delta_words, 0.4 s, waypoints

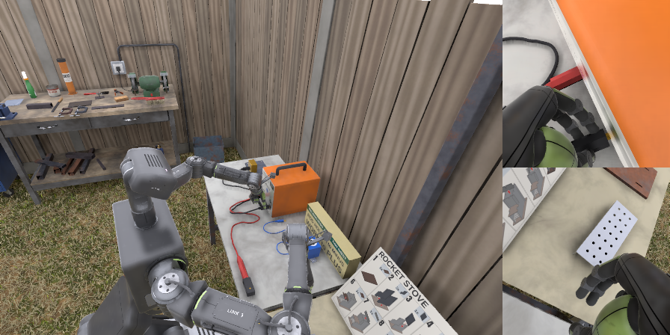R 196 855 562, -1 92 39, 24 38 -89, 27, tips 14 25 124, 24 68 126, 6 67 125, -10 40 66, -22 39 59. L 101 986 1087, 41 88 -24, 27 -37 -89, 13, tips 8 -35 123, 25 -61 125, 1 -65 125, -10 -43 56, -22 -42 51. Base. Camera 1047, 2 56 83, 100 -3 0

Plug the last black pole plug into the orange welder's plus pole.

R right 1 down 1 close 1t499500500i499500500m499500500r500500500l500500500 L right 14 up 1 near 6 cw 1 tipright 1 close 12t513459477i495521491m504524488r500500500l500500500 B500500500
